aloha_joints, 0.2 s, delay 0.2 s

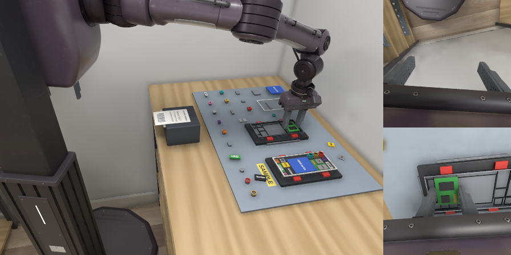R joints 94 104 -118 64 -68 9 36, 194 -724 47, 0 0 -100, -28 96 0, 37. L joints -25 10 -22 134 -2 -108 26, 281 122 51, 0 0 -100, 0 100 0, 110. Torso joints 787. Base. Camera -590 -437 588, 80 6 -60, 9 -100 2
[-0.431, 0.174, -0.389, 2.340, -0.039, -1.878, 0.461, 1.00, 1.642, 1.822, -2.052, 1.125, -1.184, 0.155, 0.624, 0.34, 0.787, 0.000, 0.000, 0.000]

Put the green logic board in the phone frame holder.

[-0.431, 0.174, -0.389, 2.340, -0.039, -1.878, 0.461, 1.00, 1.638, 1.806, -2.090, 1.113, -1.149, 0.178, 0.636, 0.32, 0.787, 0.000, 0.000, 0.000]
